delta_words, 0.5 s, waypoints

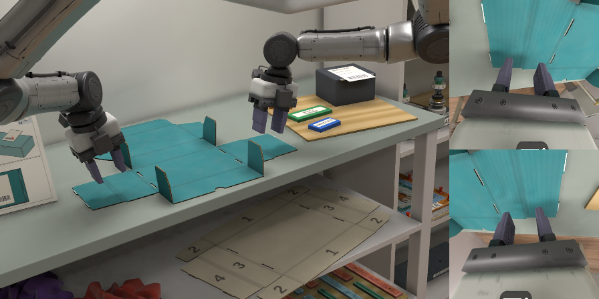R 68 544 1415, -20 97 -12, 84 23 49, 39. L -260 543 1222, 19 97 12, 84 -23 49, 40. Base. Camera 603, -2 39 92, 100 5 0

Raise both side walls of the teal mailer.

R right 22 down 45 away 39 tipaway 5 tipright 8 L left 45 down 45 tipnear 5 tipleft 8 B500500500
